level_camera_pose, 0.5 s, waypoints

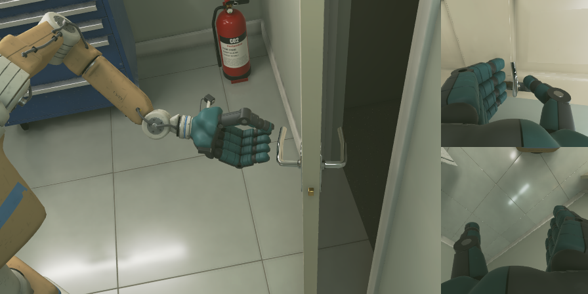R -277 1195 11, 0 100 0, 59 0 81, 156, tips 0 -96 181, 43 93 184, 14 93 184, -14 93 184, -43 93 184. L -28 1133 949, 98 16 -10, 16 -99 -2, 39, tips 0 34 180, 43 -31 184, 14 -31 184, -14 -31 184, -43 -31 184. Camera 2162, -9 77 63, 99 12 0
R431799253500600500559500581156t500500500i500500500m500500500r500500500l500500500 L493783487598516490516401498039t500500500i500500500m500500500r500500500l500500500

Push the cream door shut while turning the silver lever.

L511790485598517490517402498039i500500499m500500499r500500499l500500499
